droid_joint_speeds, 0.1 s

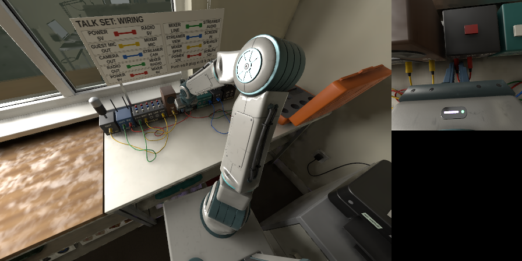R joints 41 20 47 116 -32 23 21, 589 1 50, 48 5 -88, 11 -99 0, 10. Torso joints 320. Base. Camera -4 125 548, 62 -21 -75, -32 -95 0

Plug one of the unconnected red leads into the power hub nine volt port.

[-0.09, 0.08, -0.06, -0.10, -0.05, 0.04, 0.03, 1.00, 0.000, 0.000, 0.000, 0.00]
